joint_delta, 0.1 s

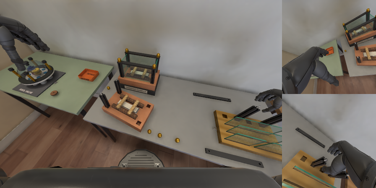R joints 79 104 -90 93 89 -42 5, 343 -641 210, 1 0 -100, 96 -26 1, 55, tips 15 12 124, 21 82 126, 4 82 125, -12 82 122, -28 84 109. L joints 87 73 -38 116 85 -106 37, 370 357 473, 0 0 -100, -100 0 0, 96, tips 15 12 123, 21 -106 124, 4 -106 125, -13 -107 122, -28 -104 102. Torso joints 365. Base. Head 0 51. Camera 67 -1 651, 62 0 -78, 0 -100 0

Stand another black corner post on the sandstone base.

R495496490496501515500494t500506500i500495500m500495500r500495500l500493500 B500500500 E500500
